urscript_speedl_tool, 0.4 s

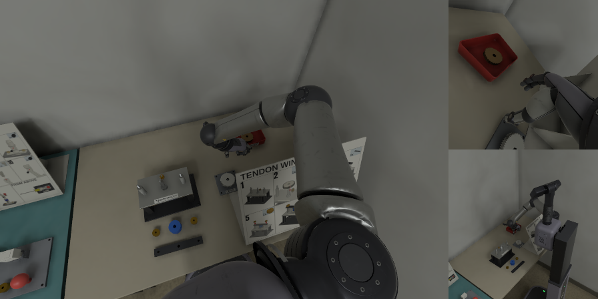R 48 661 404, 0 100 1, 96 0 28, 64, tips 12 1 105, 20 78 105, 5 77 105, -9 34 55. Base. Head -24 57. Camera 745, 0 84 54, 100 0 0

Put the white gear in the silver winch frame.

speedl(in_tool([-0.140, -0.095, 0.011, 0.00, -0.01, 0.53]), a=5)
rq_move(52)
set_thumb([0.000, 0.000, 0.000])
set_index([0.000, 0.000, 0.000])
set_middle([0.000, 0.000, 0.000])
set_ring([0.000, 0.000, 0.000])
set_base([0.000, 0.000, 0.000])
set_head([0.00, 0.00])
